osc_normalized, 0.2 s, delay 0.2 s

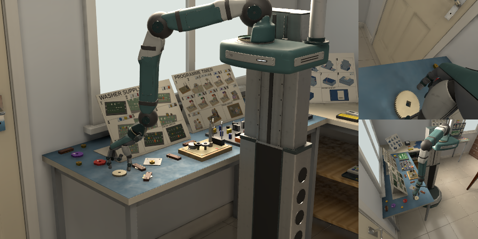R 359 -414 811, 8 3 -100, 46 -89 1, 43, tips 15 7 125, 15 86 126, 6 44 74. Base. Camera 1553 1124 1625, -67 -68 -31, -71 71 -1

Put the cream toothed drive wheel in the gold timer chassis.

[0.000, 0.001, -0.006, 0.000, 0.000, 0.000, 0.12, -0.006, -0.017, -0.002, 0.000, 0.033, 0.000, 0.000, 0.001, 0.016, 0.000, 0.000, 0.000]
